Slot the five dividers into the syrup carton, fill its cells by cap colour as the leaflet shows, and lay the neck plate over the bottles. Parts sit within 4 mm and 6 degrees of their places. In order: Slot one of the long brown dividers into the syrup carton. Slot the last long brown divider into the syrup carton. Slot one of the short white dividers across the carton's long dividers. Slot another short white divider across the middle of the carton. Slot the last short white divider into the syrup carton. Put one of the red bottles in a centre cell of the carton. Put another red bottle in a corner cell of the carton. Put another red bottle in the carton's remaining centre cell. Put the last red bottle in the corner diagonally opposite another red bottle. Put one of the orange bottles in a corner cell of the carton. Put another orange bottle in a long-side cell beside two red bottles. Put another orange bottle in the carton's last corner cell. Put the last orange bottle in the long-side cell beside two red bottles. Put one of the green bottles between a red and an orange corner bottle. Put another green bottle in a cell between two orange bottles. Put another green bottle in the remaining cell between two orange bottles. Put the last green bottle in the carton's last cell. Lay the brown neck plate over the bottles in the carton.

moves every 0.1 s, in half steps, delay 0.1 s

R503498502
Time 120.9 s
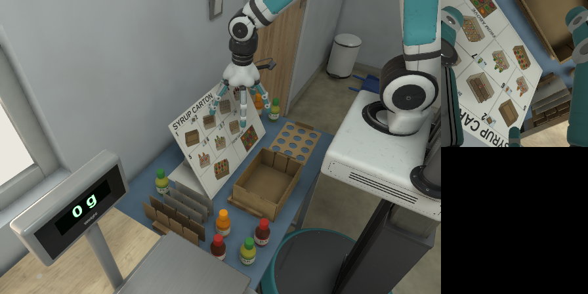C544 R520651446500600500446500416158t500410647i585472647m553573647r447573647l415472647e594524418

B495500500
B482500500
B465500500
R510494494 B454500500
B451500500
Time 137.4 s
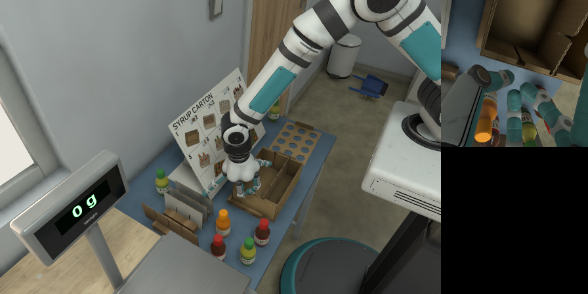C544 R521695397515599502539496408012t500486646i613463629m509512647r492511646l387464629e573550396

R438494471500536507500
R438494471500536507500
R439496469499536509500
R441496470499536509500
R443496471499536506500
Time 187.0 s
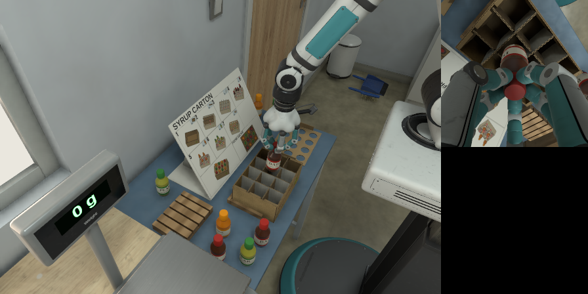C544 R549674425500600501437500422019t500483646i516495646m510515646r490515645l483495645e605528407

hold
hold
R504508500498500499500
R505520503
R503526502
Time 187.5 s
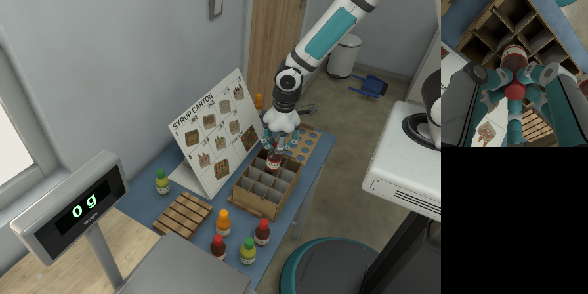C544 R549676425500600500437500422019t500483646i516495646m510515646r490515645l483495645e604528407

R502528501
R502542501
R504558500
R504564500
R504558500
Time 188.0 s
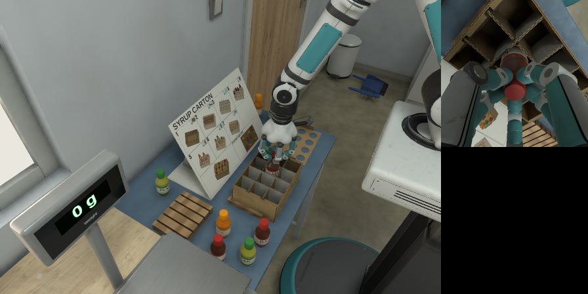C544 R549688425501600500437500422019t500483646i516495646m510515646r490515645l483495645e595533411

R504542500
R503528499t500517490i478507485m486479484r514482486l522506486
R502512501t500506497i492503496m495492496r505493496l508502496
R502502501t500499500i500500501m500501500r500500501l499500500
Ri501500500r499500500
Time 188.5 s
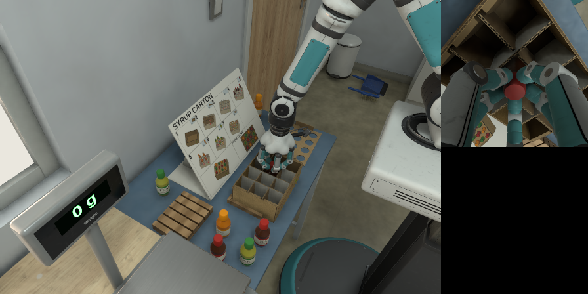C544 R549697425501600500437500422021t500482646i517494646m511515647r489515646l483494646e586540413

Rt500500499m500500499r500500499
Rt500500499i500500499m500500499r500500499l500500499
Rt500499499i501500499m501501499r499501499l499500499
hold
Rt500499500
hold
Rr501500500
Rr501499500
hold
R502496501
R503476499
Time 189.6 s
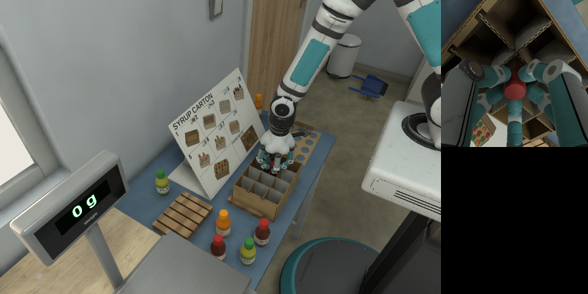C544 R549697425500600500437500422026t500479646i520494646m512517646r488517645l480494645e586540413

R504454498
R502444485
R497450466500502500500t500497501i502499501m501502501r498502501l498499501
R487466435500504500500i503499501l497499501
R478482411498504499500r498503501
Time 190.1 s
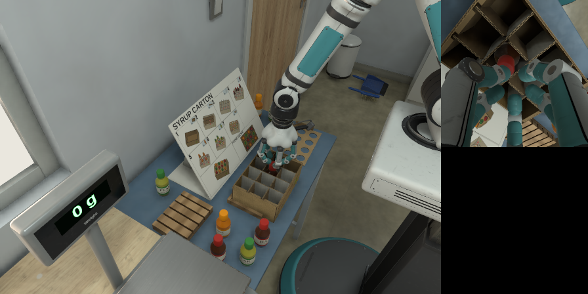C544 R549686420500600500436500423027t500478646i521493646m513518646r488517646l480494645e594533409

R472496398498504499500m501501500l498499501
R469506394500506500500t500499500
R469514394499506502500
R469518394497506501500r499500500
R473520396497506501500
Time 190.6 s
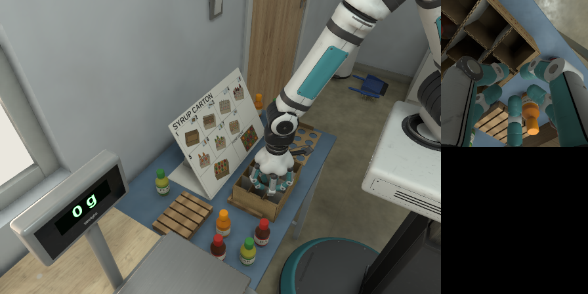C544 R541687393500600501433501426032t500476647i523493647m514519646r486519646l477493647e591534395

R476520398497506501500
R484516417
R492512438499504502500
R500506468
hold
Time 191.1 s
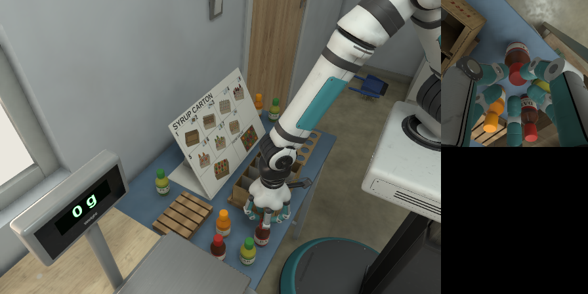C544 R536691371500600501430500429032t500476647i523493647m514519646r486519646l477493647e585539383

R502498501
hold
R502500501
R502512501
R501524503
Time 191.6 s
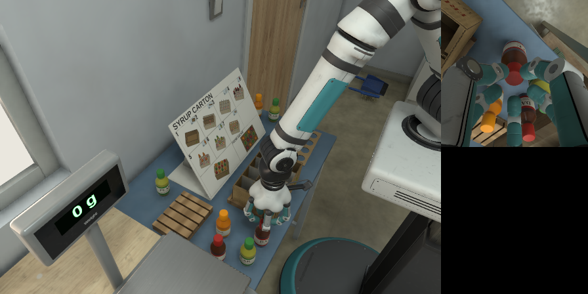C544 R536692370500600500429500429032t500476647i523493647m514519646r486519646l477493647e585540382

R501530503
R502528501498500499500
R504518500
R503504502500500500500
hold
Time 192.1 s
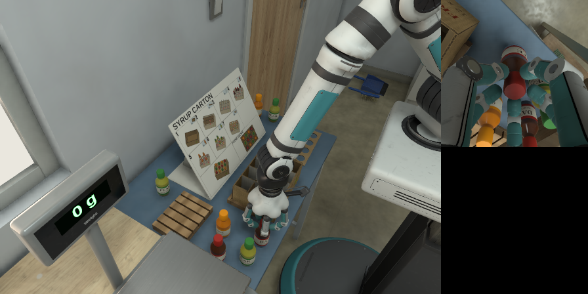C544 R536698370501600499429500429032t500476647i523493647m514519646r486519646l477493647e580544382

Rt500502500i498501500m500499500r501499500l502500500
Rt500505500i495502500m498496500r503497500l505501500
Rt500505500l505502500
Rt500505500i495501500m497497500r503496500l505502500
Rt500505500i494502500m497496500r503496500l505502500
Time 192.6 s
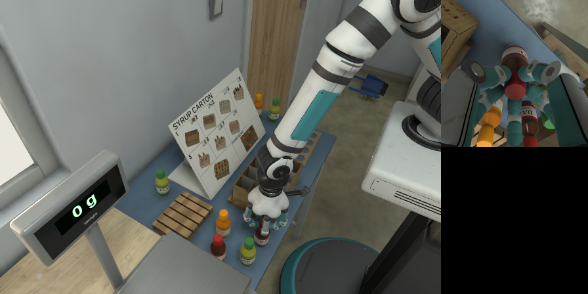C544 R536698371501600500429500429025t500480647i519494647m513517647r488517647l481494647e580544382

Rt500501500i499500500m500501500r501498500l501500500
Rt500508495i487504492m493490493r507490493l512504493
Rt500517489i476508483m486480485r514481485l523508484
Rt500523484i468510475m481474477r519474477l531510476
Rt500522486i469510477m482475479r518475478l530510477
Rl529509478
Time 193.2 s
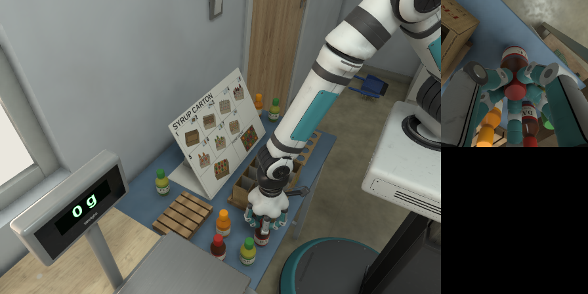C544 R536698371501600500429500429020t500483646i517495646m511515646r489515646l484495646e580544382

Rt500520487i470509478
hold
R502492501
R503468502
R505440507
R509414521
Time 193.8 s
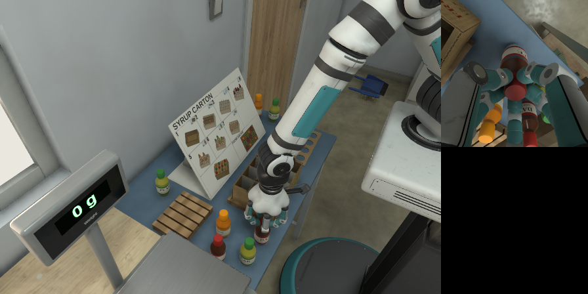C544 R536694371501600500429500429020t500483646i517495646m511515645r490515646l484495646e581543382

R514404536
R522408554
R528424572
R537450584
R542478587
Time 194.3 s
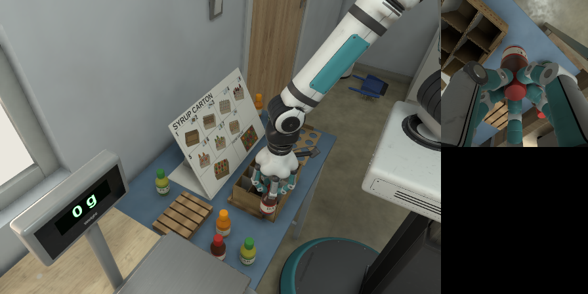C544 R540672384500600499429499429020t500483646i517495646m511515645r490515646l484495646e600529391

R534504568
R523520544
R513516521
hold
hold
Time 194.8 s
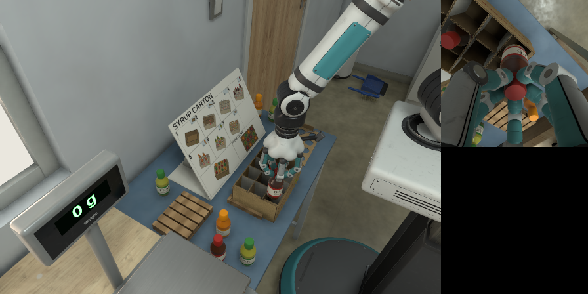C544 R546674397501600499429500429020t500483646i517495646m511515645r490515646l484495646e604527396

R503498499
R503500499
R503508499
R504518500501500503500
R503524502
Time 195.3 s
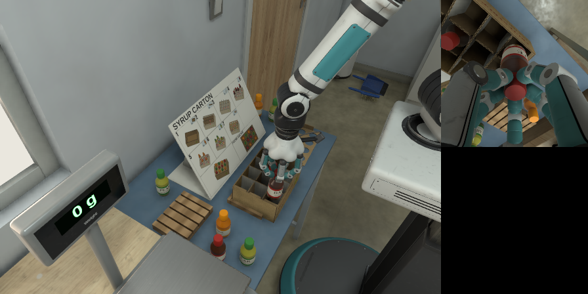C544 R547676397500600500429500429020t500483646i517495646m511515645r490515646l484495646e603527396

R503528502
R502544501
R502558501i470510478l529508479
R502562501
R504558500
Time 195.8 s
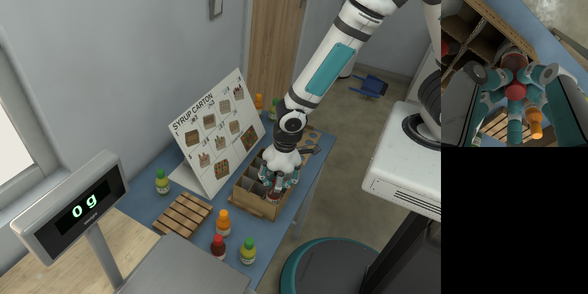C544 R547688397500600500429500429020t500483646i517495646m511515645r490515646l484495646e593533397

R504544500
R504530500t500516491i477508484m486481486r514480485l523507485
R502514501t500505497i491503496m495493496r505493496l508502496
Rt500499500i500500501m500500501r500501500l499500500
Ri501500500m500501500
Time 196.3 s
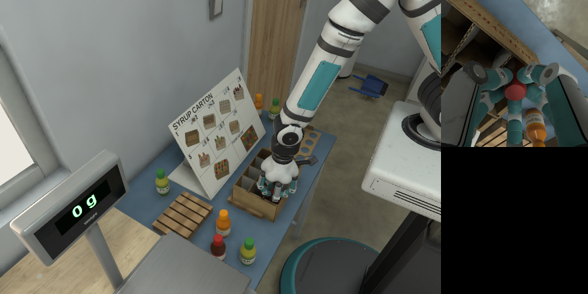C544 R547697397500600500429500429021t500482646i517495647m511515646r489515646l483494646e584539397

Rm500501500r500501500
Rt500500499i500500499m500500499r500500499l500500499
Rt500499499i501500499m501501499r499501499l499500499
hold
Rt500499500
hold
Rm500499500r500499500
Rm499499500
hold
R502494501
R503474499
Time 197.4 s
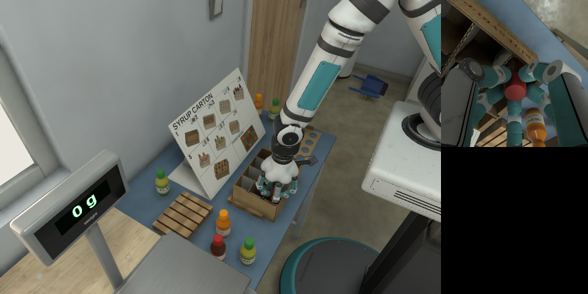C544 R547697397500600500429500429025t500480645i520494646m513517646r488517645l481494645e584539397

R501452498
R493444489
R477448475t500498501i503499501m501502501r499502501l497499501
R452466451t500497501i503499500m502502501
R430484434t500497501m502502501r498502501l497499501
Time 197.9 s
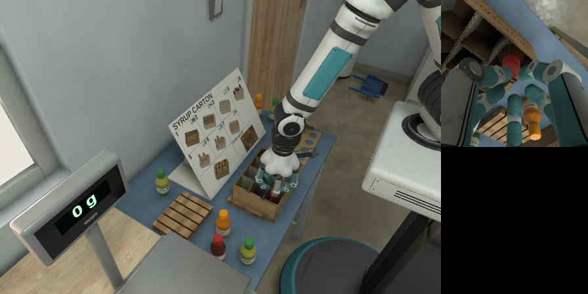C544 R544686395499600500429499429026t500479646i520494646m512517646r488517645l480494646e592533395

R420500426i501499500
R419510425t500499500m501501500r499501500
R418516427t500499500
R418518427r500501500
R417518428500500500500
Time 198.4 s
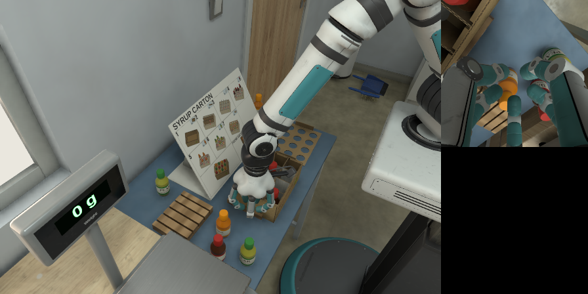C544 R523687375500600500429500429031t500476647i523493646m514519646r486519646l478493646e582541386

R417516431
R433512445
R452508458
R477502480
R494498494
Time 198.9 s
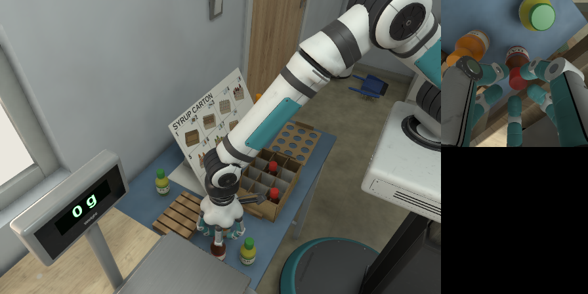C544 R504691359501600501429501429032t500476647i523493646m514519646r486519646l478493646e572554377

hold
hold
R503512502499500502500
R503526502
R503532502
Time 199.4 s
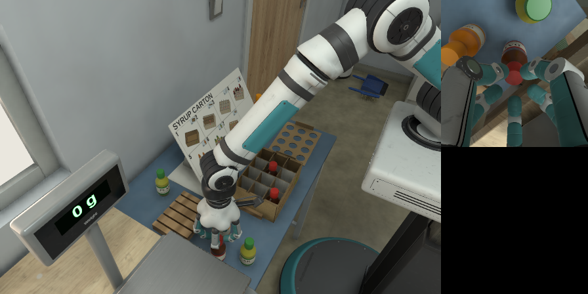C544 R503692358500600500429500429032t500476647i523493646m514519646r486519646l478493646e571555377

R502528501
R502516501
hold
hold
R504498500t500502500i499500500m499499500r500499500l501500500
Rt500505500i496501500m497497500r502497500l504501500
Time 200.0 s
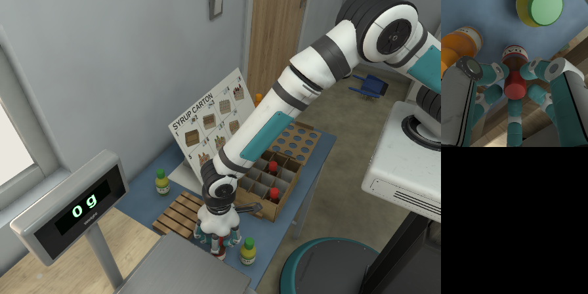C544 R503698358500600500429500429032t500476647i523493646m514519646r486519646l478493646e568559376

hold
Rt500505500i495502500m497496500r503497500l505501500
Rt500505500i495502500m497496500r503496500l505501500
Rt500500499i495502500m500499500l501500500
Rt500505498i494502497m496494497r503495497l506502497
